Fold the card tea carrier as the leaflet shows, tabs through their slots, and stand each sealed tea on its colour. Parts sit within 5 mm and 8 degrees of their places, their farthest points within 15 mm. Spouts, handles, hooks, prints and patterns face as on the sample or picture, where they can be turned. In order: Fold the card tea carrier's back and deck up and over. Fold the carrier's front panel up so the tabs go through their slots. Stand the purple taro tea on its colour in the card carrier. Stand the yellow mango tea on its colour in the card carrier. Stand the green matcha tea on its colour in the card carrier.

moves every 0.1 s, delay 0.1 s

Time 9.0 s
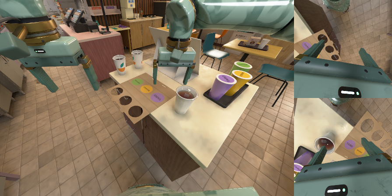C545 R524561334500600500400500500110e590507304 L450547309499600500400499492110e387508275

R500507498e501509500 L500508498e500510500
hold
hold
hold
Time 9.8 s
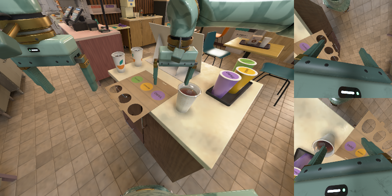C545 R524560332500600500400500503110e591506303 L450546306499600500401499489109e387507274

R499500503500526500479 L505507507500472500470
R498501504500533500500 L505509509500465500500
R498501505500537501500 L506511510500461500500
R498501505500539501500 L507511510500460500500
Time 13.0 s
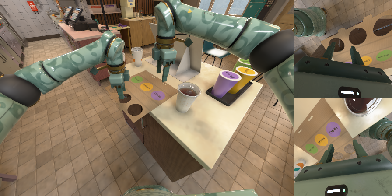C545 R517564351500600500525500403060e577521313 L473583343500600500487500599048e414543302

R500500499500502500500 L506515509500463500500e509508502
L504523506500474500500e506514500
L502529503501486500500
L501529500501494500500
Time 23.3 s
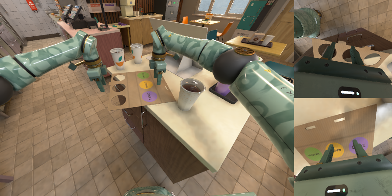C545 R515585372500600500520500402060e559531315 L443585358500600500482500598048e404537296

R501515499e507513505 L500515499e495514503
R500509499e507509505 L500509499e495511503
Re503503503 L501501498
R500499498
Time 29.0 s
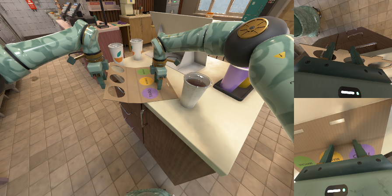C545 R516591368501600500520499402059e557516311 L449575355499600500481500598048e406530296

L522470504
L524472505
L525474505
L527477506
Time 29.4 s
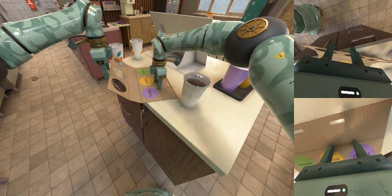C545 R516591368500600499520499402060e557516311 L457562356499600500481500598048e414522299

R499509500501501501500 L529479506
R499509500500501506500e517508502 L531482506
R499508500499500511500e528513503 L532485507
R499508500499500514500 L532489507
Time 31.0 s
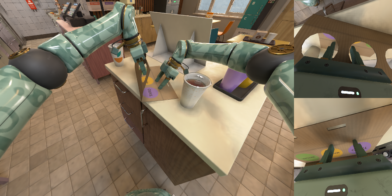C545 R516589368450586490520500402060e580529312 L500564365531595506481500598048e440530305

L513515503501501497500
L510513503501500498500
L506511502
L503507501
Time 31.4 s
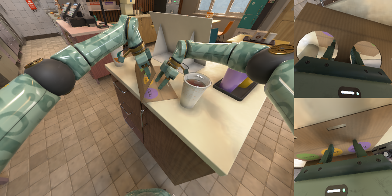C545 R516589368450586490520500402060e580529312 L506570366536593507481500598048e442535306

L501503501
hold
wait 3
L500501502
hold
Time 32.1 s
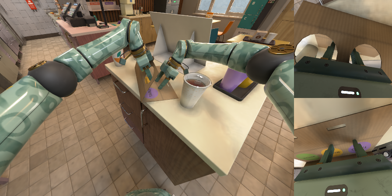C545 R516589368450586490520500402060e580529312 L507572366537593508481500598048e443536306

hold
hold
R499510500501500501500 L497512499497498500504
R499510499500500502500 L495522497495494501500
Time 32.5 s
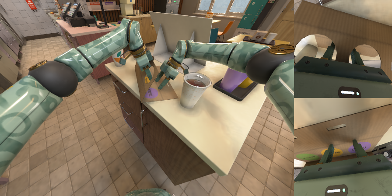C545 R516589368450586490520500402060e580529312 L507572366537593507480500598048e443536306

R499510500500500502500 L498517497493490503500
R499510500500500502500 L501506497491488504500
L503505496490487505500
R500510500501500500500 L504504496492486506500
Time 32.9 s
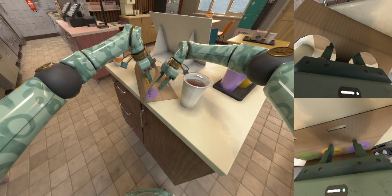C545 R516589368446584489520500402060e580530312 L506577365532595503467508594054e445537306

L503504497495488507500
L502505499499491508500
L500505501503493509500
L498504502506493509500
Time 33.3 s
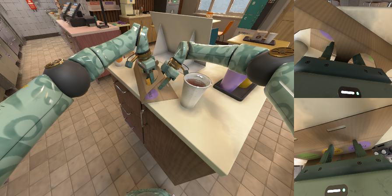C545 R516589367446583488521500402060e581530312 L507579365521598504453507588053e453535305

L496503503509492509500
L496503504511491510500
L495502505513491510500
L495501505513492510500
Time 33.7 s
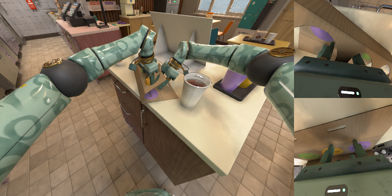C545 R516589367446583488521500402060e581531312 L505580367507598519444489582053e451535305

L495501504513492509500
L496502504513493508500
L496502503512494508500
L497501502512494507500e499502500
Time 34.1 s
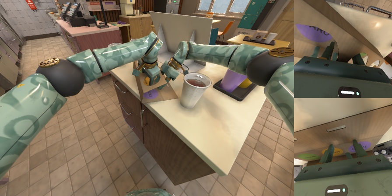C545 R516589367446583488521500402060e581531312 L503581370494593536440467573052e449535305

L498502501511495506500
L498504501509496506500
L499505501507496506500
L499506500505496506500
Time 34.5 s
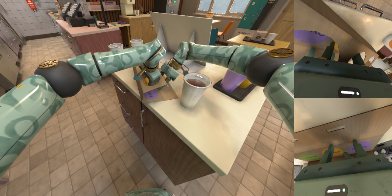C545 R516589367445583488521500402060e581531312 L502581371488587548440455566052e447536306

L499505500504496506500
L499502500
L500501499501497503500
hold
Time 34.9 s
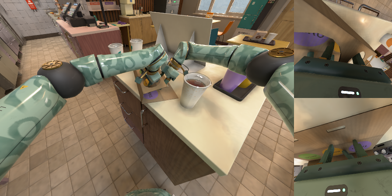C545 R516589367445583488521500402060e581531312 L501583372483584551441450564052e448536306

hold
L500500499501498501500
hold
hold
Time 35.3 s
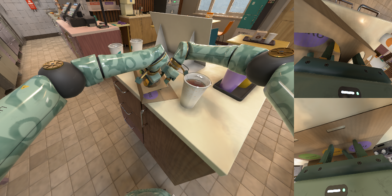C545 R516589367446583488521500402060e581531312 L501583372482584551442449563052e449536306

R502511502 L502498498499498499503
R502512502 L503496497497498497500
L503495496495498496500
L503497496493499496500
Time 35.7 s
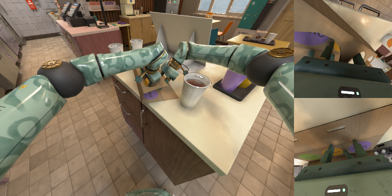C545 R516589367446583488521500402060e581531312 L502582371485586549441453565056e448536306

L503498496491500495500
L503497495489501494500
L504496495488502494500
L504498496488504493500
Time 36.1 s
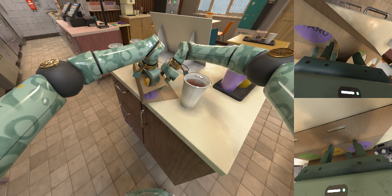C545 R516589368445583488521500402060e581531313 L503581369493593537440467573055e448535306

L504499496487505492500
L503499496487506492500
L504499495488507491500
L503498495488507491500
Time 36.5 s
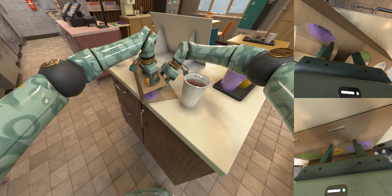C545 R516589368446583488521500402060e581531313 L505580367507598519444488582055e450535306

L502498496489506491500
L502497496491506491500
L500497497494506491500
L497496499497506492500
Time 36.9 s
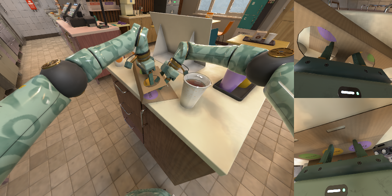C545 R516589368446583488521500402060e581531313 L505579364521598503452508587055e451535306

L495497501502508493500
L494499502505510494500
L496501502504507496500
hold
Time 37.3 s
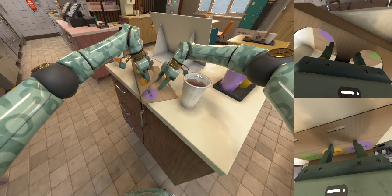C545 R516589368446583488521500402060e581531313 L503577364531595502464510593055e443537306

hold
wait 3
L501501502
L501502502
hold
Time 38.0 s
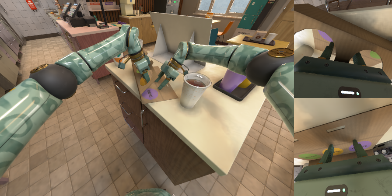C545 R516589368446583488521500402060e581531313 L503577364532595503465509593055e442538306

hold
hold
L499501498497492501504
L498502495494486503500
L501502496494486504500
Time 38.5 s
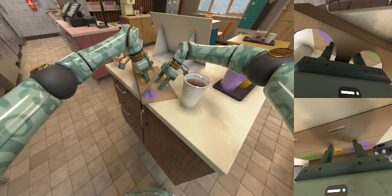C545 R516589368446583488521500402060e581531313 L503578364531595503461511591059e441538306

L504502499496489505500
L504503501499493506500
L503504502502495507500
L502504503504495508500
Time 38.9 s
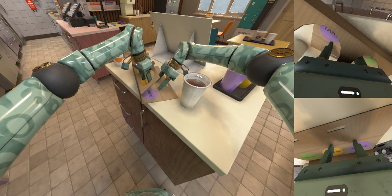C545 R516589367446583488521500402060e581531312 L503578363524597502445512583060e444537306

L501504505507494509500
L500503505509494509500
L499502505510494509500
L499501505511493509500
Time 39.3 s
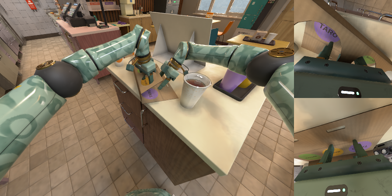C545 R516589367445583488521500402060e581531312 L503580365512598513438498579060e447536306

L499501505511493508500
L498501504511494507500
L498500503510495507500
L499500502509495506500
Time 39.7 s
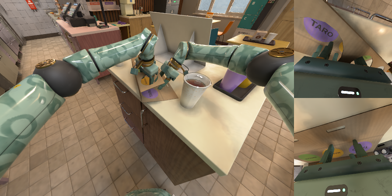C545 R516589367445583488521499402060e581531312 L502581367500596528433479571060e446535306

L500500501509496505500
L500500499506497504500
hold
hold
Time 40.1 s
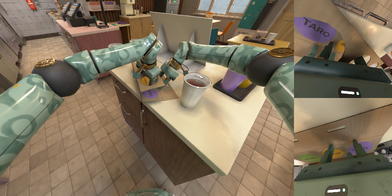C545 R516589367445583488521500402060e581531312 L501581368493593537431468566060e446535306

L501501500
L501503502
L500504502502498502500
L500506503503498502500
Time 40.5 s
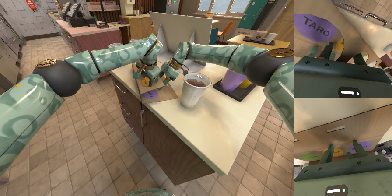C545 R516589368446583488521500402060e581531313 L501581369492592537431468565059e447535306

L500507504504498502500
L499506504504498503500
L499505503505499503500
L499504502505499503500
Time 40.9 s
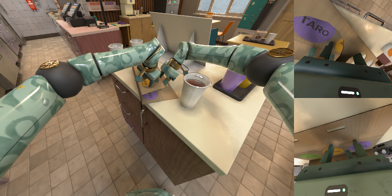C545 R516589368446583488521500402060e581531313 L501583370488590542430462561059e447536306

L499503501505499503500
L500501501505499503500
L500500500505499503500
L500499500504499503500
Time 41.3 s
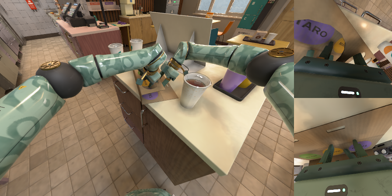C545 R516589367445583488521500402060e581531312 L501584370484586549432455557059e447536306

hold
hold
hold
L500500500502500502500
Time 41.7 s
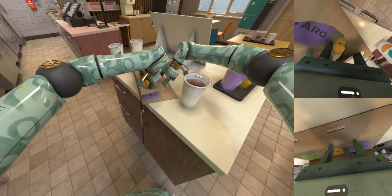C545 R516589367445583488521500402060e581531312 L500584370482584551432451555059e447536306

L500500500502500503500
L501502499502500503500
L501504499502500503500
L501506499
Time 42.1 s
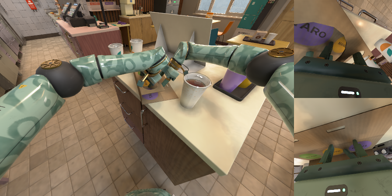C545 R516589367445583488521500402060e581531313 L500583370480582553434448554060e448536306

R503511503 L501508499e499508500
R505505503502501494500
R507499503503501489500 L501508499
R513494504504501487500 L500508499
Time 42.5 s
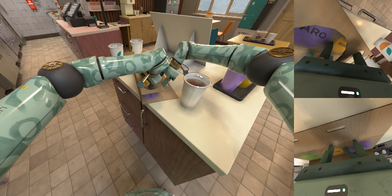C545 R516589367448584489521499402060e581530312 L501583370479581554435447554060e448536306

R516491504504500487500
R520492504504499486500
R525494505504499485500
R529497506503498484500
